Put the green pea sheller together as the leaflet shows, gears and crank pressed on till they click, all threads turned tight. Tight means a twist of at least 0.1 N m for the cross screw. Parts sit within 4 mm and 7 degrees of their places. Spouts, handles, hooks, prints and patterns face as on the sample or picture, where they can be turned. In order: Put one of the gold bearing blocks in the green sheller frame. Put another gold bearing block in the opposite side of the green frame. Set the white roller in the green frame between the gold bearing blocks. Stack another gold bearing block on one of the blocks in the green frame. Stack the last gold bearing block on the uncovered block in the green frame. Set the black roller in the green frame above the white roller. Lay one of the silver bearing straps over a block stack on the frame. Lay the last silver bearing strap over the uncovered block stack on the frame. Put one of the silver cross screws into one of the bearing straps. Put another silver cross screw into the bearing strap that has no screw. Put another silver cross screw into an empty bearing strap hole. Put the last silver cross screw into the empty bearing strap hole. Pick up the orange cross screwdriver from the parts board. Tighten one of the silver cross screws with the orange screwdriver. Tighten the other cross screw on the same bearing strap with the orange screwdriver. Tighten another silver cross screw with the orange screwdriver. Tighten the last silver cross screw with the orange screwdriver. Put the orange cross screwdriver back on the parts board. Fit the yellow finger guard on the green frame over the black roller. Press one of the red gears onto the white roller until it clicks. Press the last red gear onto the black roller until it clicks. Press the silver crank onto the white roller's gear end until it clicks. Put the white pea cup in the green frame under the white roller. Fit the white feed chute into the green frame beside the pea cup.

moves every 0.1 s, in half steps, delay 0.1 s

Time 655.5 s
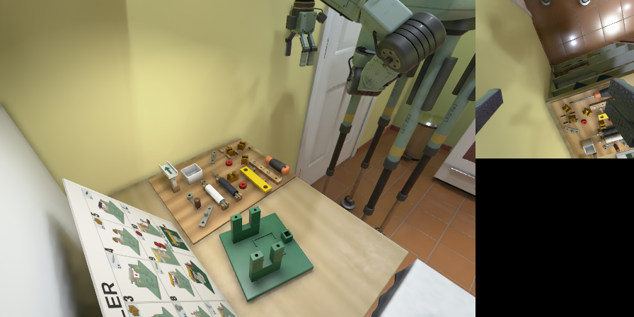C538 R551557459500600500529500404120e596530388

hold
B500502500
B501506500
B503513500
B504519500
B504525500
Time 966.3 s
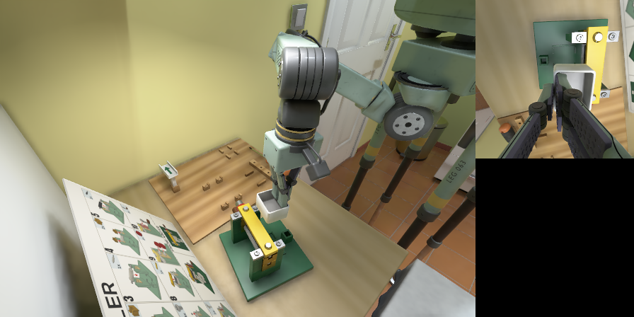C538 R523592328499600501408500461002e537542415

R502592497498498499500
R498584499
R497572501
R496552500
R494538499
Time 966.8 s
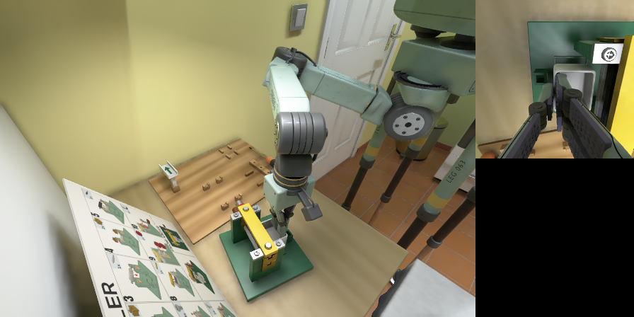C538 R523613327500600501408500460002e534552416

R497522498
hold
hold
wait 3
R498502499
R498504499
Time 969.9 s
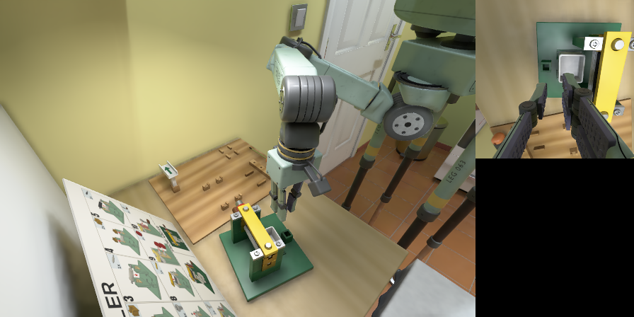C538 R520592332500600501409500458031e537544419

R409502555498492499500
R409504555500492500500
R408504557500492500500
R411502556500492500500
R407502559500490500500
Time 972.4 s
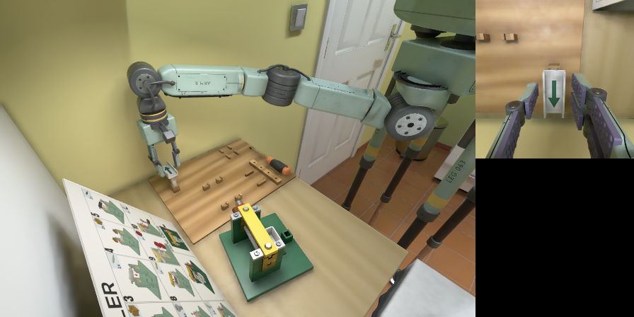C538 R447608376503600496422500438042e530561409

R500518500
hold
hold
R500500500500500500460
R500500500500500500460
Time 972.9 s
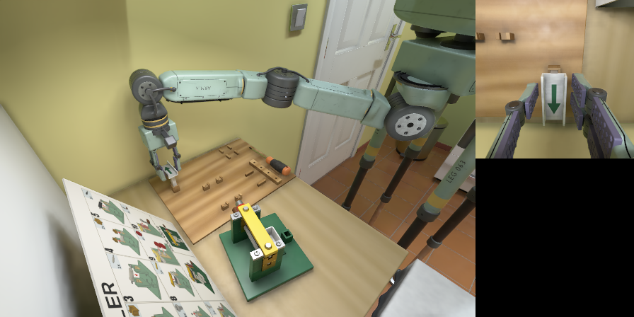C538 R447610376503600496422500438041e530562410

R500500500500500500460
hold
hold
hold
hold
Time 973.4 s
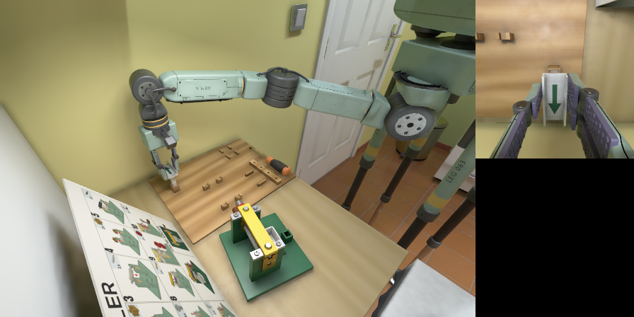C538 R447610376503600496422500438029e530562410

hold
R500480500
R500456500
R501428498
R509416493500496500500
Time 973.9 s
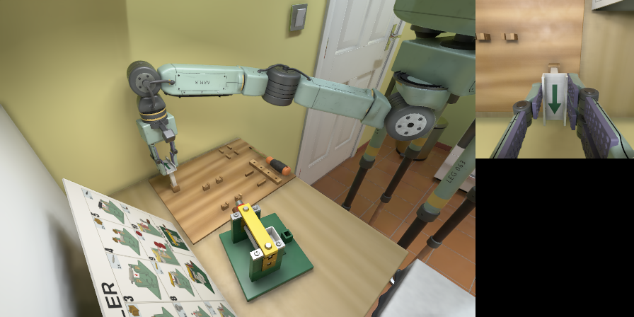C538 R448601376503600496422500438029e530558406

R536430479500484500500
R565450462500470500500
R580470455500462500500
R588480450500458500500
R589484448500458500500
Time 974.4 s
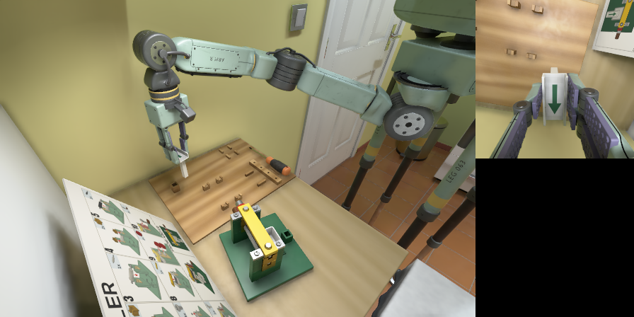C538 R464588366502600498442499419029e534551418

R589486448500458500500
R589486448500458500500
R590486447501458498500
R588484445501458498500
R591484445500458500500
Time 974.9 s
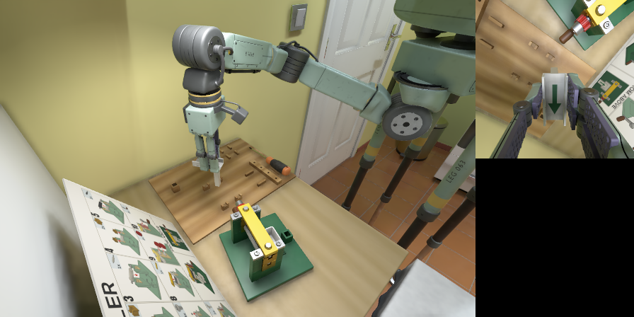C538 R488583352501600499478500402029e537548423

R590484447500458500500
R590486447500458500500
R591488445500456500500
R590492447500458500500
R582508451500460500500
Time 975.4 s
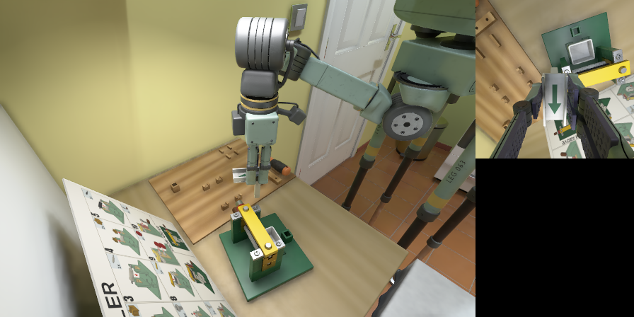C538 R513580337499600500518500402029e537546420

R573528455500464500500
R554542467498474499500
R536550479498484499500
R519554488499490497500
R511558493
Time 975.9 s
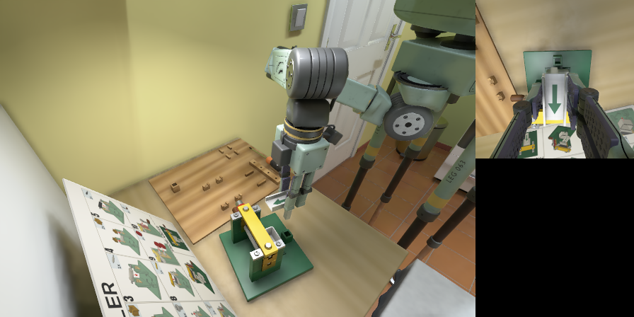C538 R526591329499600500539500408029e534552416

R505550496500498500500
R501540498
R500522500
hold
hold
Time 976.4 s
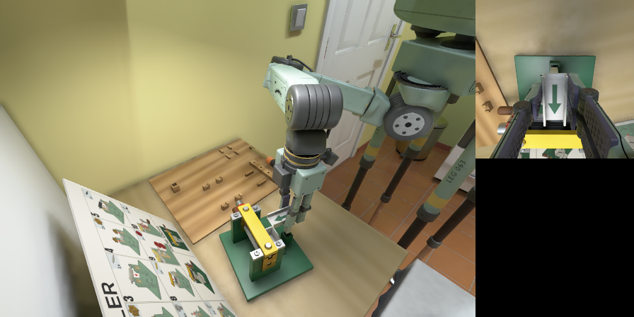C538 R527600328499600500540500408029e533556417

hold
R500502500
R500504500498500496500
R500506500
R500508500
R500512500
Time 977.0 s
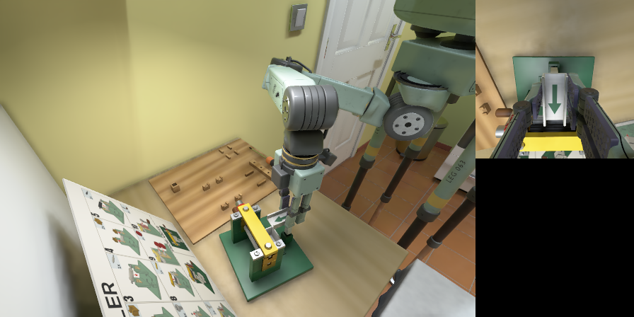C538 R527601328501600499540498408029e532557418

R500512500
R499510502
R501510503
R500514500
R500514500
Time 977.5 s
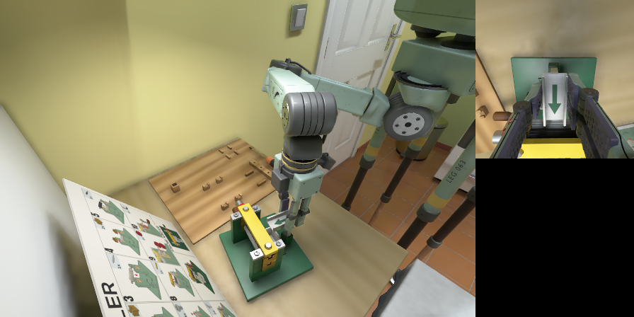C538 R527604328501600499540498408029e532559418

R500514500
R500516500
R500518500
R500518500
R500518500
